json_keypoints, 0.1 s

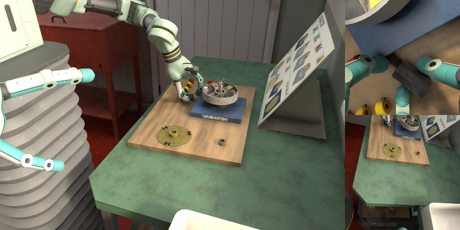R 422 -199 1115, 19 88 -45, 94 -29 -18, 142, tips 0 -82 147, 71 41 147, -71 41 147. L 453 377 856, 32 17 -93, 2 -99 -17, 38, tips 0 27 146, 23 -14 146, -24 -14 147. Base. Camera 719 -473 1323, -31 79 -52, 94 35 -3
{"right": {"points": [399.3, -303.6, 1168.9, 345.3, -175.2, 1129.6, 497.7, -222.1, 1100.9], "thumb": [0.0, -81.8, 146.7], "index": [70.7, 40.8, 146.7], "middle": [-70.7, 40.8, 146.7]}, "left": {"points": [414.5, 356.9, 967.7, 453.5, 348.3, 850.9, 452.4, 405.7, 860.8], "thumb": [0.0, 27.3, 146.5], "index": [22.8, -13.6, 146.5], "middle": [-23.9, -13.6, 146.6]}, "base": [0.0, 0.0, 0.000]}

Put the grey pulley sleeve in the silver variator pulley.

{"right": {"points": [399.4, -303.4, 1169.0, 345.3, -174.9, 1129.8, 497.8, -221.8, 1101.0]}, "left": {"points": [414.6, 357.1, 967.5, 453.4, 353.2, 851.4, 452.5, 401.3, 859.7], "thumb": [0.0, 22.9, 146.5], "index": [19.4, -11.1, 146.5], "middle": [-20.0, -11.6, 146.6]}, "base": [0.1, -0.1, 0.000]}
